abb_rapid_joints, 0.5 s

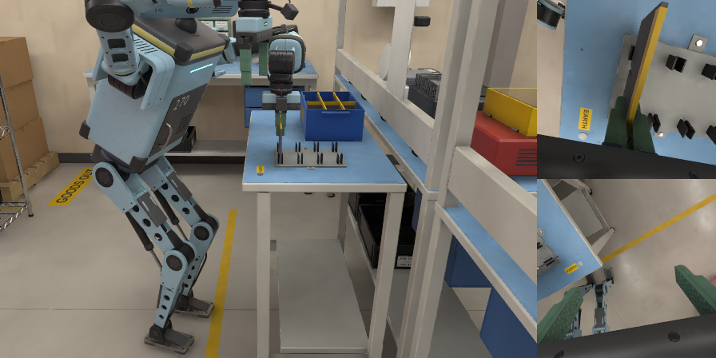R joints 2 132 40 85 126 -98 21, 484 -399 1177, 1 0 -100, 0 -100 0, 110. L joints 130 0 -98 84 -77 83 10, 458 -80 949, 0 0 -100, 96 29 0, 3. Torso joints 391. Base. Camera 793 -1332 1348, -26 88 -40, 96 29 1
T_ROB_R: MoveAbsJ [1.6,132.0,40.1,85.0,126.1,-97.7,21.5], vmax, fine, tool0;
T_ROB_R: g_MoveTo 110.0;
T_ROB_L: MoveAbsJ [129.9,-0.3,-98.0,84.4,-77.1,83.3,10.1], vmax, fine, tool0;
T_ROB_L: g_MoveTo 3.3;
Set_torso [391.4];
Set_base [0.0,0.0,0.0];

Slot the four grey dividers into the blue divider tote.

T_ROB_L: MoveAbsJ [139.3,0.4,-91.5,80.1,-68.6,92.1,8.2], vmax, fine, tool0;
T_ROB_L: g_MoveTo 0.2;
Set_base [0.0,0.3,0.0];
